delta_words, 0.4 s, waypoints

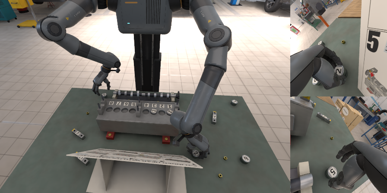R -294 647 734, 1 100 0, -77 0 -64, 60, tips 17 9 123, 27 85 125, 6 85 125, -13 40 67. L 232 685 313, 0 100 0, -93 0 36, 26, tips 17 -26 123, 25 -69 124, 6 -69 124, -13 -40 64. Base. Camera 704, -1 69 72, 100 2 0

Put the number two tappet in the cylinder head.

R right 0 open 1t500500500i500500500m500500500r500500500 L right 1 up 14 away 3 cw 1 close 15t502486497i499508498m500507498r500500495 B500500500
